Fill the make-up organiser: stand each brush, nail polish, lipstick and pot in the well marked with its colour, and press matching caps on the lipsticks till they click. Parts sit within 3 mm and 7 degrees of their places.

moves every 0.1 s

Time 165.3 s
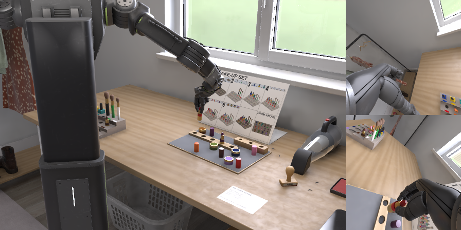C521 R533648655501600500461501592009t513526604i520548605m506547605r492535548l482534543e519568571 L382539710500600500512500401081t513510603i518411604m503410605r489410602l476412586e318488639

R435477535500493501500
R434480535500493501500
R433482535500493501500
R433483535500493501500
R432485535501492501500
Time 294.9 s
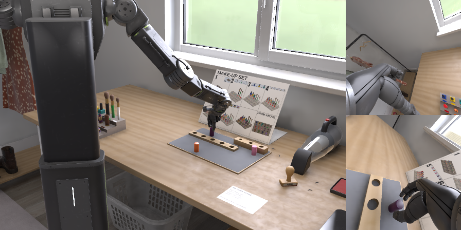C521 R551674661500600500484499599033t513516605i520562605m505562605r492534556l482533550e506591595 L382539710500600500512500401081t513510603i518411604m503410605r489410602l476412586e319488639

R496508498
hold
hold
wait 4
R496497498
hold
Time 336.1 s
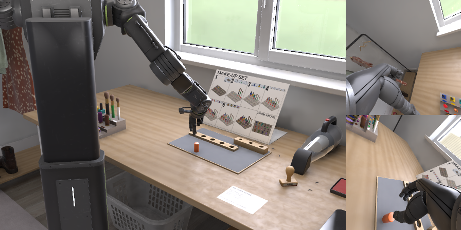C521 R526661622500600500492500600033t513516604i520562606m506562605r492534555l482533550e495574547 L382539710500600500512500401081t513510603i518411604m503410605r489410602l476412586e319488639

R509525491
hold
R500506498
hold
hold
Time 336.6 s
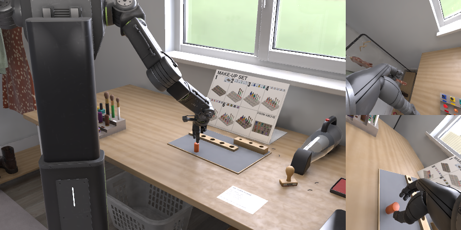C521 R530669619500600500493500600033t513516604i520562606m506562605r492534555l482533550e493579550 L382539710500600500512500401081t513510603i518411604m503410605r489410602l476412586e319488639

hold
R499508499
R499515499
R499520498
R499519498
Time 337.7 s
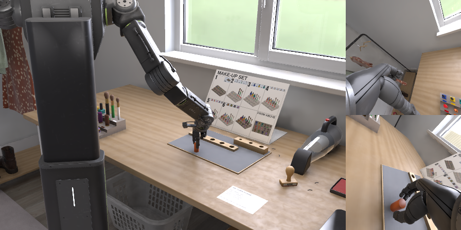C521 R530676619500600500493500600033t513516604i520562606m506562605r492534555l482533550e492584554 L382539710500600500512500401081t513510603i518411604m503410605r489410602l476412586e319488639

R498502499t500505500i500494500m500495500
Rt500505500i500494500m500495500
Rt500505500i500494500m500495500
Rt500504500i500494500m500495500
Rt500504500i500494500m500495500
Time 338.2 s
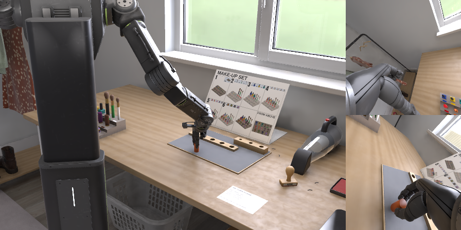C521 R530676619500600500493500600019t513523605i520553606m505555605r492534555l482533550e491584554 L382539710500600500512500401081t513510603i518411604m503410605r489410602l476412586e319488639

Rt500504500i500493500m500495500
Rt500501500i500497499m500499500
Rt500506498i499496498m500498499r500500499
Rt501512497i499495498m500497498r500500497l501500498
Rt502513496i499495498m500496498
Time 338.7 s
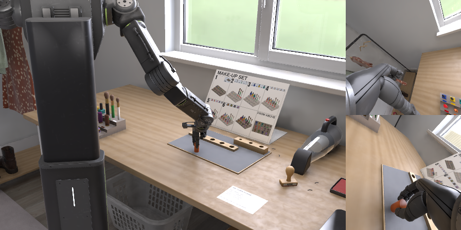C521 R530676619500600500493500600015t512524604i520551606m506553605r492534554l482533549e491584554 L382539710500600500512500401081t513510603i518411604m503410605r489410602l476412586e319488639

Rt502512497i499494498m499495498
Ri499493498r500500498l500500498
Rr500500498
R499499499r500500498l500500498
R496490501
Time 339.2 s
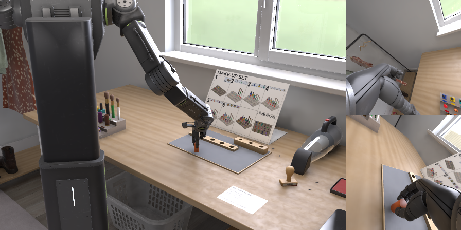C521 R530676619500600500493500600014t512524604i521550606m505552605r492534551l482533546e491584554 L382539710500600500512500401081t513510603i518411604m503410605r489410602l476412586e319488639

R491479503500499500500r500500498l501501498
R480469509500496500500
R467464516500492500500
R454464523500488500500r500501498l500500498
R445466528501485501500e510490499
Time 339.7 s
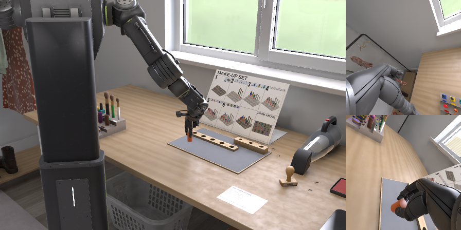C521 R520664624501600499484501599014t512524604i521550606m505552605r492534548l482534543e494576548 L382539710500600500512500401081t513510603i518411604m503410605r489410602l476412586e319488639

R439469531501483501500e506499504
R437472532501482501500e505506509
R435474533500481500500t502511497r499501499l500501500e508510515
R434477533500480500500e511514521
R434479534500479501500e512519528
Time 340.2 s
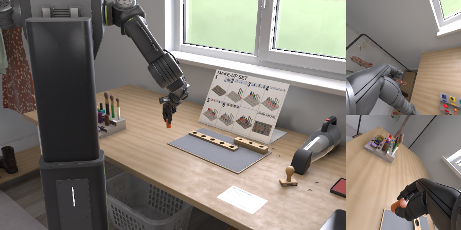C521 R498654636501600500463501593014t513524604i521550606m505552605r491535547l482535543e494576548 L382539710500600500512500401081t513510603i518411604m503410605r489410602l476412586e319488639

R433482534500478501500
R433483535500477501500
R433485536500477500500i498492497r500501500
R433486536500476500500e518528557
R433488536500476500500
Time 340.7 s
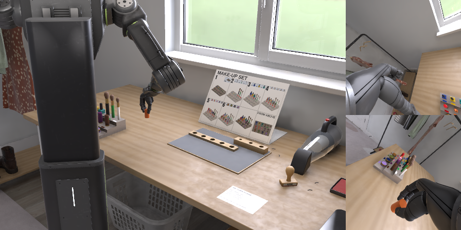C521 R471647651501600499435501576014t513524604i521550606m505552605r491536547l482535543e497585560 L382539710500600500512500401081t513510603i518411604m503410605r489410602l476412586e319488640

R433490536500476501500
R433491537500476501500
R433493537500476501500
R433494538501476500500e486530579
R433496538501476500500e477528580
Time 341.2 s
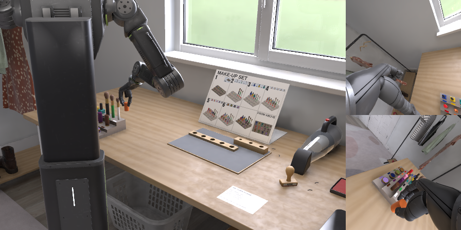C521 R445644666500600500415501553014t513524604i521550606m505552605r491536547l482535543e497596584 L382539710500600500512500401081t513510603i518411604m503410605r489410602l476412586e319488639

R433497539500476500500e469524580
R433499540500477500500e468516583
R433500541500478501500e466509583
R434502542501479501500e467499585
R435505542501480501500e461494581
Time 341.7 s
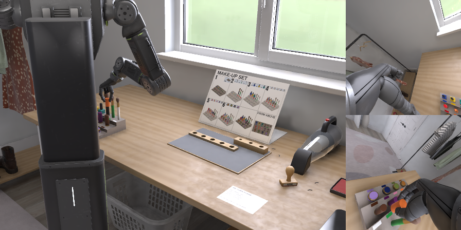C521 R420645682500600499403500526014t513524604i521550606m505552605r491536547l482535543e485603612 L382539710500600500512500401081t513510603i518411604m503410605r489410602l476412586e319488639

R437508543501481500500e453490576
R439512544501482500500e444487570
R441515542501484500500e443481567
R446518540501486500500e444475562
R457520534501491500500
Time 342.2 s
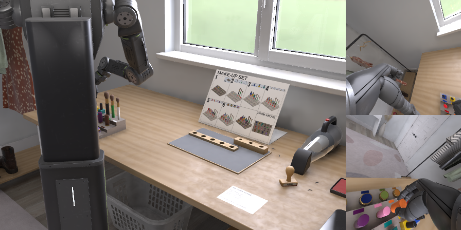C521 R400650697500600499400500506014t513524604i521550606m505552605r491536547l482535543e466599637 L382539710500600500512500401081t513510603i518411604m503410605r489410602l476412586e319488639

R469520526501495500500
R482515516
R490509507
hold
hold
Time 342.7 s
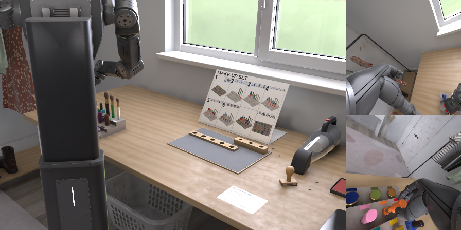C521 R391655704500600500400500501014t513524604i521550606m505552605r491536547l482535543e455594645 L382539710500600500512500401081t513510603i518411604m503410605r489410602l476412586e319488639

hold
R500500498
hold
R500500497
R500501496
hold
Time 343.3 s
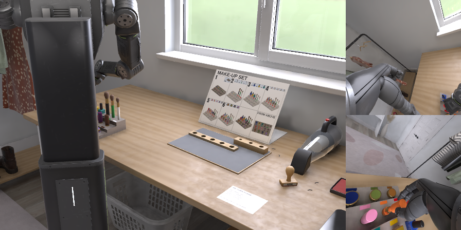C521 R391655704500600500400500501014t513524604i521550606m505552605r491536547l482535543e455595645 L382539710500600500512500401081t513510603i518411604m503410605r489410602l476412586e319488639

R499502496
R499504497
R499505497
R500506497
R500506497
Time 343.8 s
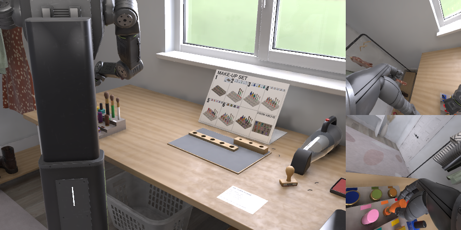C521 R391657704500600500400500501014t513524604i521550606m505552605r491536547l482535543e454595645 L382539710500600500512500401081t513510603i518411604m503410605r489410602l476412586e319488639

R500507497
R500507498
R500507498
R500506498
R500506497
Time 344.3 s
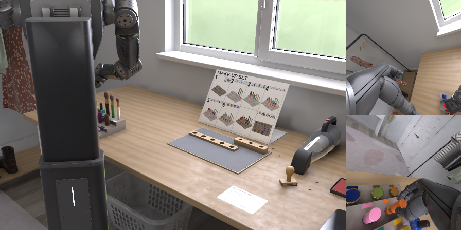C521 R391660704500600500400500501014t513524604i521550606m505552605r491536547l482535543e453595645 L382539710500600500512500401081t513510603i518411604m503410605r489410602l476412586e319488639

R500506497
R500506497
R500506497
R500506497
R500506497
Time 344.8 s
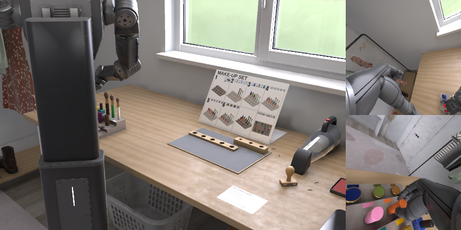C521 R391663704500600500400500501014t513524604i521550606m505552605r491536547l482535543e451594645 L382539710500600500512500401081t513510603i518411604m503410605r489410602l476412586e319488639

R500506497
R500505497
R500504497
hold
hold
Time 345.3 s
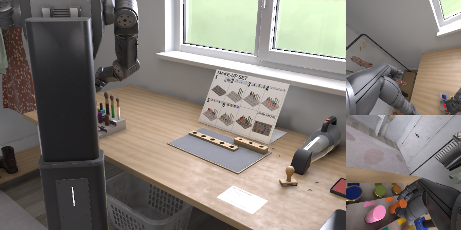C521 R391665704500600500400500501014t513524604i521550606m505552605r491536547l482535543e450594645 L382539710500600500512500401081t513510603i518411604m503410605r489410602l476412586e319488639

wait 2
Rt501506499i499496499m500498499
R500500497t501500500i500499500m500499500
Rt500499500i500501500m500501500
R500499497t500499500i500502500m500502500
R500494498t500499500i500502500m500503500
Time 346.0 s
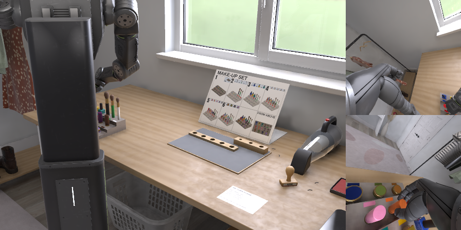C521 R391665704500600500400500501018t513522605i521552606m505553605r491536547l482535543e450594645 L382539710500600500512500401081t513510603i518411604m503410605r489410602l476412586e319488639

R500488498t500498500i500503500m500503500
R500484499t500497500i500503500m500503500
R501483500t500499500i500505500r500500502l500499501
R501487500i499504500r500499503l500498504
Rt500501500r500497504l500499503
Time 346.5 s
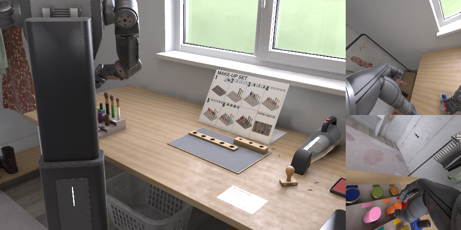C521 R391660704500600500400500501024t512520605i521556606m505557605r491536548l482534543e452594645 L382539710500600500512500401081t513510603i518411604m503410605r489410602l476412586e319488639

Rr500499505
Rm501501500l501499503
Rr500500503
Rr500500502
Rt500504500i500495500m500497500r500500502l500500502
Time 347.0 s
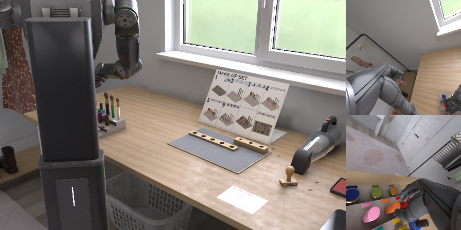C521 R392659704500600500400500501024t513521605i520558606m506558605r491534555l482532549e453594645 L382539710500600500512500401081t513510603i518411604m503410605r489410602l476412586e319488639

R499500497t500506500i500493500m500495500r500500501
R499501497i500493500m500495500
Rt500505500i500493499m500495500
Rt500505500i500493499m500495500
Rt500505500i500494500m500495500
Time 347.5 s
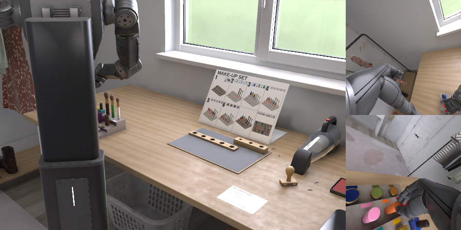C521 R391660704500600500400500501008t513528605i520548605m506551605r492534555l482533550e452594645 L382539710500600500512500401081t513510603i518411604m503410605r489410602l476412586e319488639

Rt500505500i500495500m500495500
R500502497t500505500i500496500m500495500
R500504497t500505500m500495500
R500505497t500504499i499497499m500498499
R500506497t501509497i499495498m499496498r500500498l500500499
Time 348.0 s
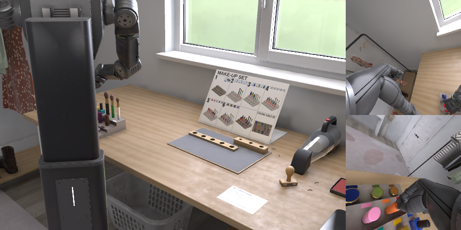C521 R391660704500600500400500501000t513535605i520543606m506544605r491534555l482533550e452594645 L382539710500600500512500401081t513510603i518411604m503410605r489410602l476412586e319488639

R501507497t501512496i498494498m499495498l501500498
R501508497t501511496m499495498r500500497
R501506497l501501498
R500503498t501508497m500496498r500500498l501500498
R500501498r500500498l500500498
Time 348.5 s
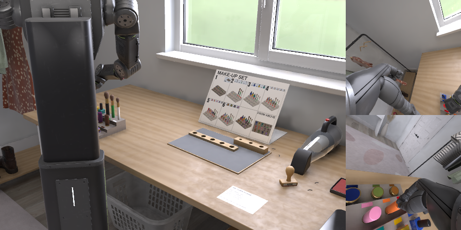C521 R391661704500600500400500501000t512538604i519542606m505543605r492534552l483533547e451594645 L382539710500600500512500401081t513510603i518411604m503410605r489410602l476412586e319488639

R500498498r500500498l500500498
R500496497i499495498r500500498l500500498
R500494497r500500498
R500492497t501508497r500501498l500501499
R501491497l500501499
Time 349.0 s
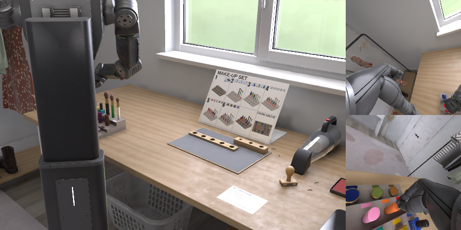C521 R391660704500600500400500501000t512537604i520540605m505542605r492534549l482533544e453594645 L382539710500600500512500401081t513510603i518411604m503410605r489410602l476412586e319488639

R500491498t501503499i500499500m500499500
R500491498r500501501l500500501
R499492498r500500502l500500502
R500493498r500500502l500500502
R500495498r500499502l500500502
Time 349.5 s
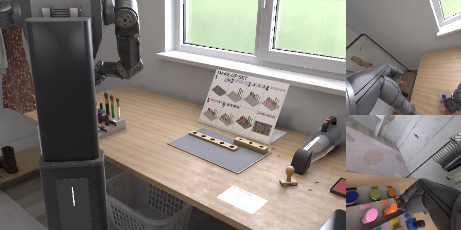C521 R391656704500600500400500501000t512536604i520541605m505543605r492535551l482534546e454595645 L382539710500600500512500401081t513510603i518411604m503410605r489410602l476412586e319488639

hold
hold
hold
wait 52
R497491495500501500500t501502499i499500499m500500499r500500501
R494482491500503500500t500492501i502510502m501510501l500500501
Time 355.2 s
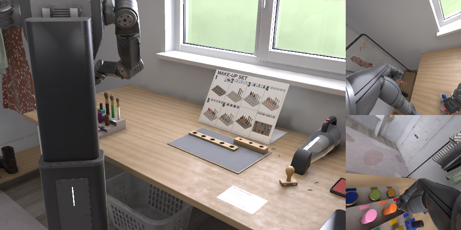C521 R391655704500600500400500502000t512535604i520541605m505543605r492534552l482534547e454595645 L382539710500600500512500401081t513510603i518411604m503410605r489410602l476412586e319488639

R487474484500508500500t500476501i502525502m501525501r500500502l501499502
R479470476500512500500t501468500i501535501m500527501l501499503
R471472468500516500500i500527498m499523499r500500502e504509486
R465478462500519500500t500486499i499516498r500500502e503508487
R462488458500519500500i499509497m500506499e498509485
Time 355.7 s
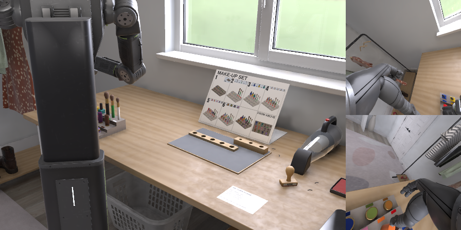C521 R382644695500600500402500520059t513503605i521575607m505575605r492534555l482533550e457598639 L382539710500600500512500401081t513510603i518411604m503410605r489410602l476412586e319488639

R462497458500518500500i499503499e492510483
R467505463500514500500i500500499
R474509469500510500500i500499499
R483508480
hold
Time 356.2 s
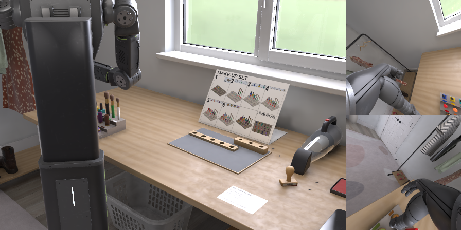C521 R372646683500600500406500535061t512502605i520576605m505576605r492534555l482533550e453603631 L382539710500600500512500401081t513510603i518411604m503410605r489410602l476412586e319488639

hold
hold
R499501498
hold
hold
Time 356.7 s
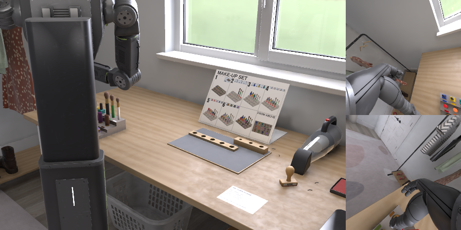C521 R371646682500600500407500536062t512502605i520576605m505576605r492534555l482533550e452603631 L382539710500600500512500401081t513510603i518411604m503410605r489410602l476412586e319488639

hold
hold
hold
hold
hold
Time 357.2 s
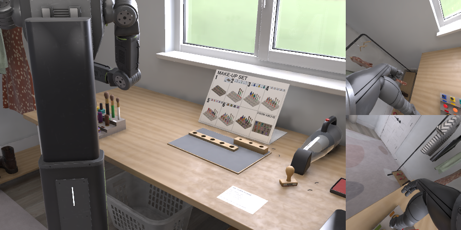C521 R371646682500600500407500535062t512502605i520576605m505576605r492534555l482533550e452603631 L382539710500600500512500401081t513510603i518411604m503410605r489410602l476412586e319488639

done
